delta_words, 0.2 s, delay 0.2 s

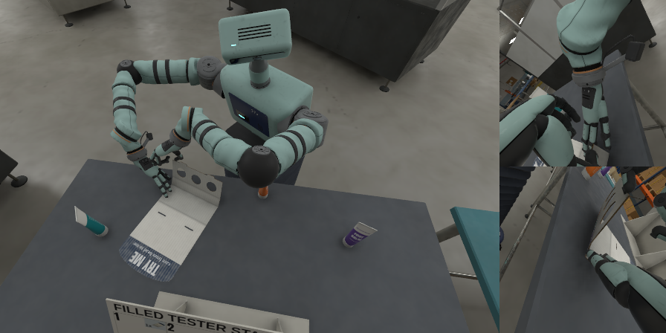R -341 741 444, -17 98 -9, 74 7 -67, 26, tips 47 87 63, 25 121 79, 2 130 83. L -264 639 458, -9 100 -4, 90 10 43, 28, tips 12 -11 90, 13 -68 92, 5 -36 62. Base. Camera 735, 2 82 57, 100 -3 0

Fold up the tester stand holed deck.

R left 1 down 3 tipaway 1 tipleft 1 close 4t501500500i498499503m506494507 L right 13 up 1 away 15 tipnear 3 cw 2 tipright 1 open 3t499504504i499495505m500500500 B500500500
